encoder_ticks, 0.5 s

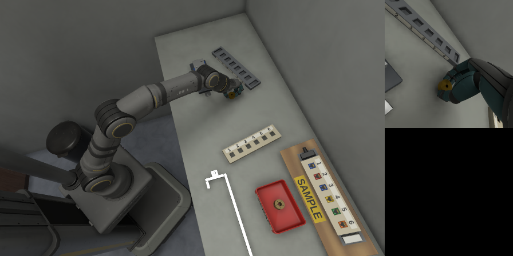R joints 15 35 2 74 -14 36 19, 629 -150 818, 0 0 -100, 91 -42 0, 22, tips 13 22 104, 18 56 105, 3 57 105. Torso joints 359. Base. Camera 211 -415 1536, 25 36 -90, 66 -75 -12
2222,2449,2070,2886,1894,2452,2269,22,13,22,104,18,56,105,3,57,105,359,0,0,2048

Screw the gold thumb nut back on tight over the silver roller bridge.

2248,2413,2134,2806,1940,2560,2146,6,15,39,99,17,45,102,4,51,103,359,0,0,2048
